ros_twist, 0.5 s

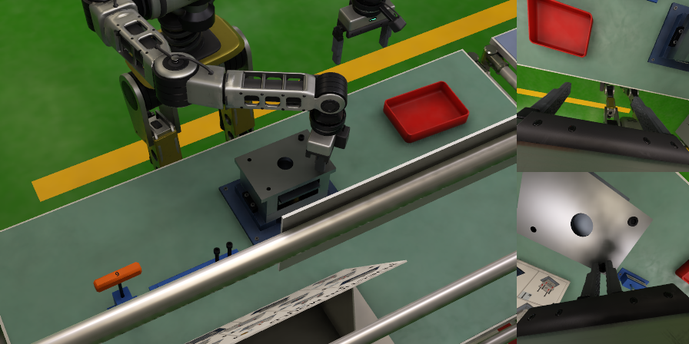R 540 -5 1072, 0 0 -100, -60 80 0, 12. L 370 221 1134, 0 0 -100, -11 -99 0, 110. Base. Camera 1295 -699 2374, -49 35 -80, 56 83 2

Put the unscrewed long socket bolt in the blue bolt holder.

right_twist: {linear: {x: 0.000, y: 0.000, z: 0.088}, angular: {x: 0.00, y: 0.00, z: -1.43}}
right_gripper: {position: 0.000}
left_twist: {linear: {x: 0.000, y: 0.000, z: 0.000}, angular: {x: 0.00, y: 0.00, z: 0.00}}
left_gripper: {position: 0.110}
cmd_vel: {linear: {x: 0.000, y: 0.000}, angular: {z: 0.000}}
